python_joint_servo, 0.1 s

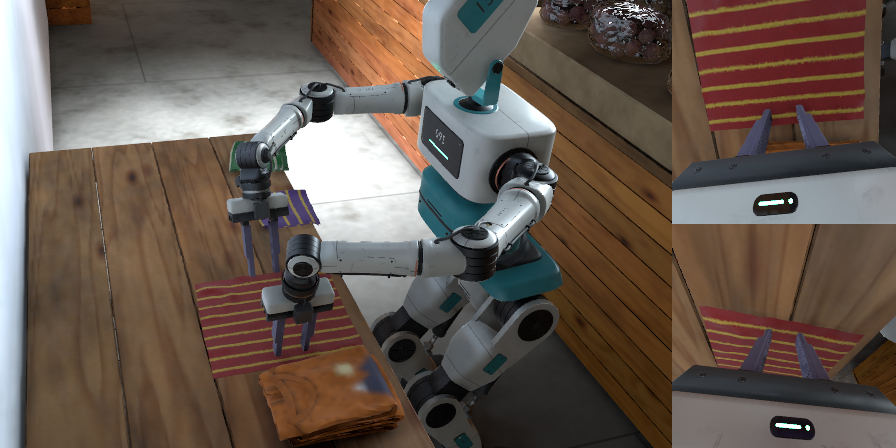R joints 91 10 -95 58 -71 71 -46, 569 35 831, -1 38 -93, -100 -3 0, 45. L joints 92 43 -95 63 -76 83 -70, 581 302 830, 1 -21 -98, -100 -2 0, 46. Torso joints 263. Base. Camera 929 1431 1864, -30 -79 -53, -95 32 6
right.servo_j([1.580, 0.168, -1.652, 1.019, -1.247, 1.231, -0.805])
right.gripper.move(0.045)
left.servo_j([1.611, 0.750, -1.663, 1.099, -1.322, 1.451, -1.216])
left.gripper.move(0.046)
torso.move(0.263)
base.move(0.000, 0.000, 0.000)

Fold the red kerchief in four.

right.servo_j([1.562, 0.165, -1.658, 1.018, -1.257, 1.213, -0.807])
left.servo_j([1.591, 0.745, -1.665, 1.090, -1.327, 1.431, -1.224])
